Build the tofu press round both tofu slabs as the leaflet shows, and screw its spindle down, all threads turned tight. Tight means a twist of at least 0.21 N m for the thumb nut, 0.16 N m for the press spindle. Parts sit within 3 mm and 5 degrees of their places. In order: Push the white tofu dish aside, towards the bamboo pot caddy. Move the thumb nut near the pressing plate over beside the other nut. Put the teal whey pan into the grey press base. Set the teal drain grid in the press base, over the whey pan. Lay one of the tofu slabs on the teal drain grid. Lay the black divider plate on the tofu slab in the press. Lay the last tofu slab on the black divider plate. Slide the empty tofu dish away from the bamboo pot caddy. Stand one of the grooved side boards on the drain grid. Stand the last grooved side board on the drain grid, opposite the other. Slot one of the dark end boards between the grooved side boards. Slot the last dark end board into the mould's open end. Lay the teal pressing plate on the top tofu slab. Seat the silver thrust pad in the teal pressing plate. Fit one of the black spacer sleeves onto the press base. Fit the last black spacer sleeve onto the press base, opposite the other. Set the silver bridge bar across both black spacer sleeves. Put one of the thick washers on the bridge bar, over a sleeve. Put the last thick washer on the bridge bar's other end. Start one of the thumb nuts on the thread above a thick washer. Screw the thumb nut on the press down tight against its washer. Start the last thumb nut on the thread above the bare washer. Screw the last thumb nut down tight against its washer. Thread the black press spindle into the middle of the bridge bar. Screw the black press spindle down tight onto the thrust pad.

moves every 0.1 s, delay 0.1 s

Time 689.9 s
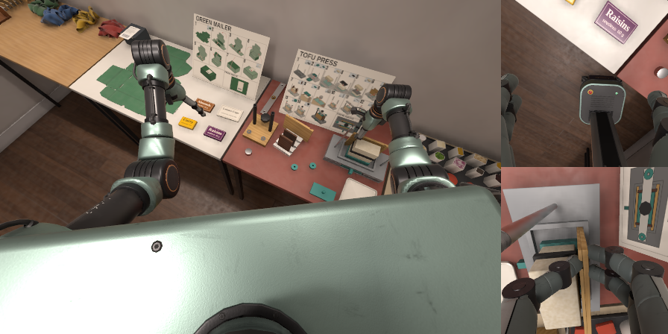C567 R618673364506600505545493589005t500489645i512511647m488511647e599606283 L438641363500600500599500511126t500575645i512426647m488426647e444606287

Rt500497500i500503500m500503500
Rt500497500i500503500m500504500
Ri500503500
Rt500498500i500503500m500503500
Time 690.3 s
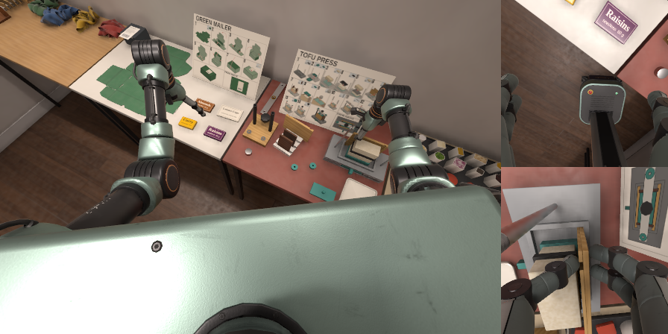C567 R618673364506600505545493589012t500486645i512514647m488514647e599606283 L438641363500600500599500511126t500575645i512426647m488426647e444605287

Rt500498500
Ri500502500
Rt500498501
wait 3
R499495499
R499488499
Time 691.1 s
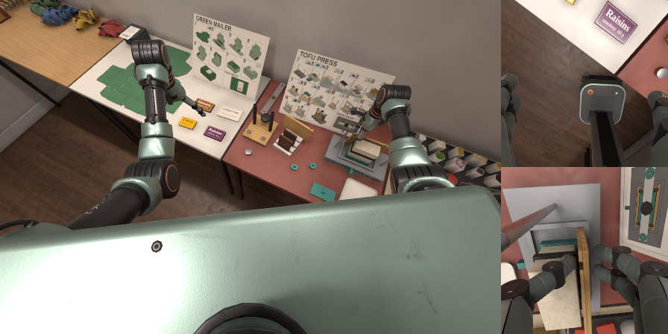C567 R618673364506600505545493589017t500483646i512516647m488516647e599606283 L438641363500600500599500511126t500575645i512426647m488426647e444606287

R499481498500497499500
R499479499499488498500
R496482502498477498500
R490487509498464498500
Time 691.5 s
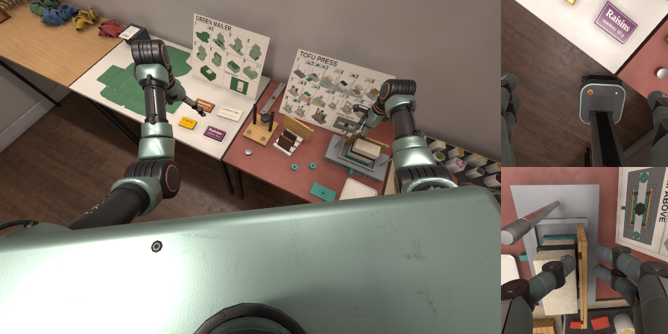C567 R618666364507600505533493594017t500483646i512516647m488516647e601605283 L438641363500600500599500511126t500575645i512426647m488426647e444606287

R484493515499455497500
R479496518500452497500
R476497518500452497500
R473498516499452497500
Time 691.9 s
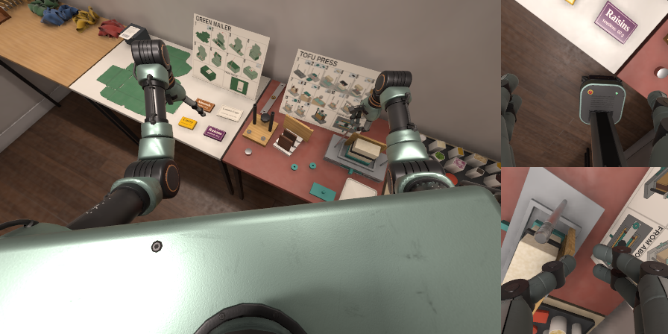C567 R611664371507599508468494595017t500483646i512516647m488516647e595605288 L438641363500600500599500511126t500575645i512426647m488426647e444605287

R471500511498453497500
R467501508498451497500
R463503505497451498500
R460505501496453499500
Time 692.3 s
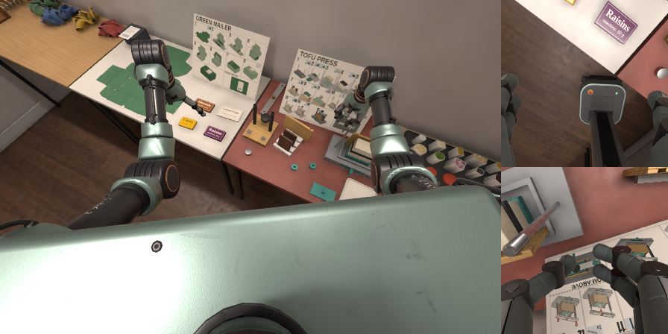C567 R597665377504599509413499550017t500483646i512516647m488516647e586607292 L438641363500600500599500511126t500575645i512426647m488426647e444606287

R458506498496452500500
R458507496496452500500
R461507495496453500500
R466506496497452500500
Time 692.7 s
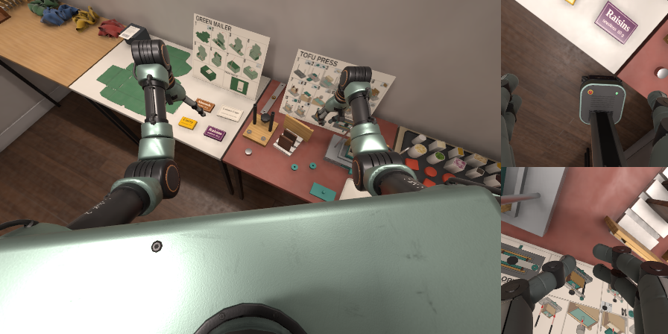C567 R580668376500600504402501481017t500483646i512516647m488516647e576609294 L438641363500600500599500511126t500575645i512426647m488426647e444606287

R474505496498455500500
R484504497498465499500
R493502498499475499500
R498500499500486499500
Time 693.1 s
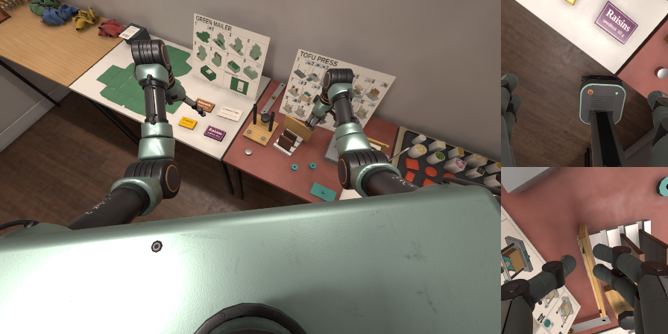C567 R570671375499600500430500429017t500483646i512516647m488516647e570609295 L438641363500600500599500511126t500575645i512426647m488426647e444606287

R500499499500493499500
R500499498
hold
hold
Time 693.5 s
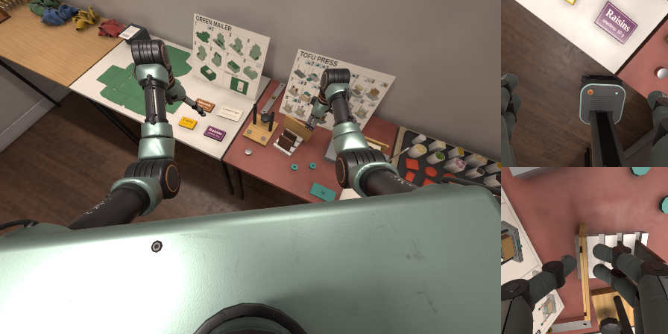C567 R570671375500600500437500422017t500483646i512516647m488516647e570609295 L438641363500600500599500511126t500575645i512426647m488426647e444606287

hold
R500505499
R501511500
R500516499
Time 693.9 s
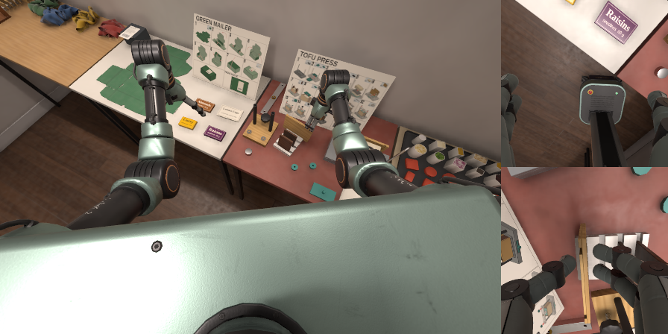C567 R570673375500600500437500422017t500483646i512516647m488516647e570609295 L438641363500600500599500511126t500575645i512426647m488426647e444606287

R500518499
R499515499
R499509499
R500504498
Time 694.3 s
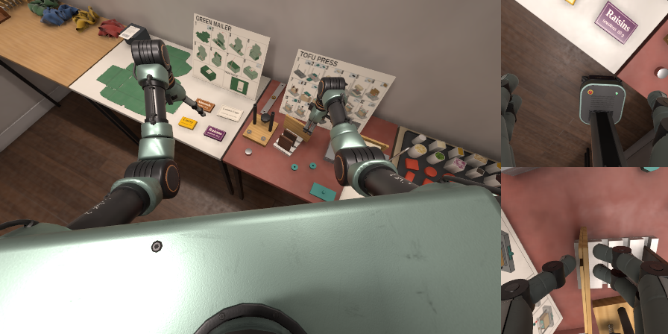C567 R570680375500600500437500422017t500483646i512516647m488516647e569608296 L438641363500600500599500511126t500575645i512426647m488426647e444606287

R500500498
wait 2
Rt500506500i500495500m500495500
hold
Rt500506500i500495500m500495500
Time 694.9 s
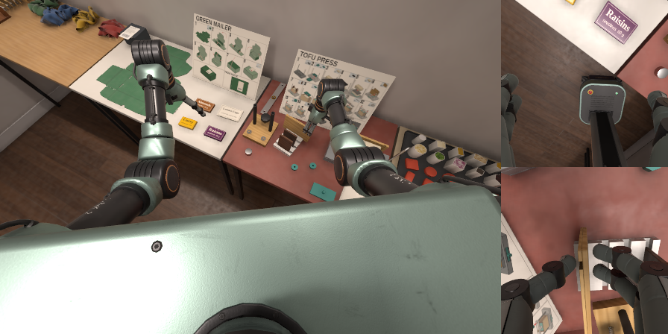C567 R570681375500600500437500422013t500485646i512515647m488514647e569608296 L438641363500600500599500511126t500575645i512426647m488426647e444606287

Rt500506500i500495500m500495500
Rt500501500i500495500m500499500
Rt500507497i500495498m500495498
Rt500519489i500486493m500485493
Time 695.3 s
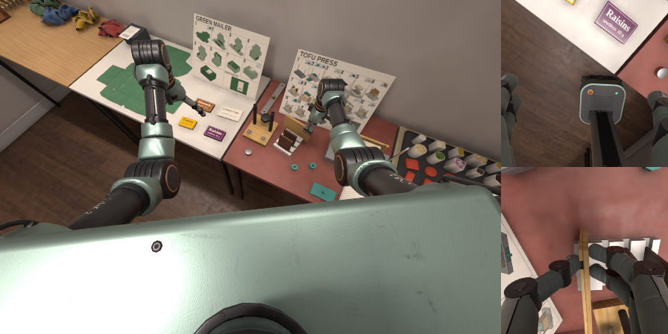C567 R570681375500600500437500422006t500488646i512511647m488511647e569608296 L438641363500600500599500511126t500575645i512426647m488426647e444606287

Rt500531480i500478487m500476487
Rt500532478i500475486m500474486
Rt500531479
Rt500530480
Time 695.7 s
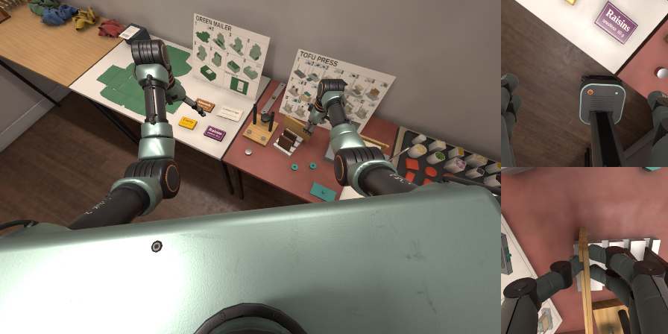C567 R570681375500600500437500422002t500491644i512510646m488510646e569608296 L438641363500600500599500511126t500575645i512426647m488426647e444606287

Rt500530481
hold
R500495499
R500488499
R501477497501500501500
R504466494502498504500
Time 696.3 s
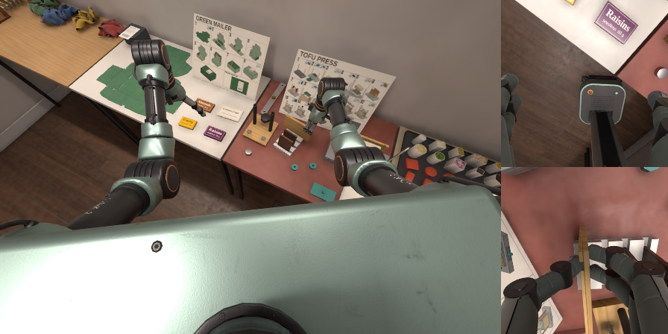C567 R570677375500600500437500422002t500491644i512510646m488510646e570609295 L438641363500600500599500511126t500575645i512426647m488426647e444606287

R512462484502496506500
R524464471501495507500
R532470463500494506500
R537475460498492504500
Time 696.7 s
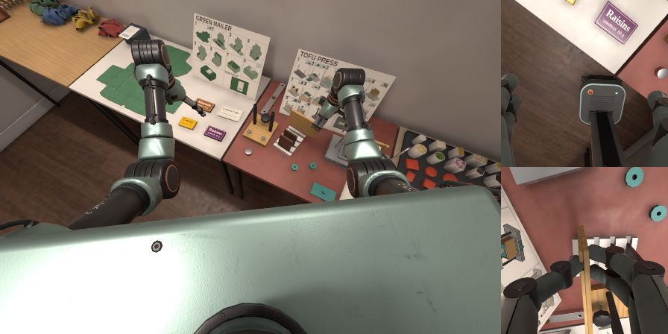C567 R577662367492600502442497419002t500491644i512510646m488510646e585612284 L438641363500600500599500511126t500575645i512426647m488426647e444606287

R539481461497492502500
R541486463497494499500
R546491464496495498500
R547497467496495498500
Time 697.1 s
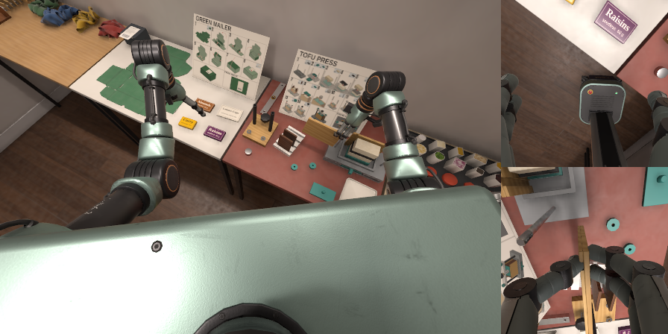C567 R594655351492600498451494413002t500491644i512510646m488510646e606607272 L438641363500600500599500511126t500575645i512426647m488426647e444605287

R549503469497496498500
R549508471497498498500
R550511474
R550513478499501499500
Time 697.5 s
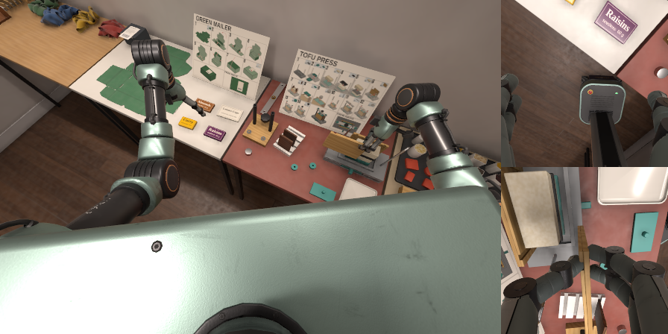C567 R616658338495600492455491411002t500491644i512510646m488510646e622595262 L438641363500600500599500511126t500575645i512426647m488426647e443605287

R545514483501501498500
R533514489503500499500
R518512493503500500500
R507508496503499500500
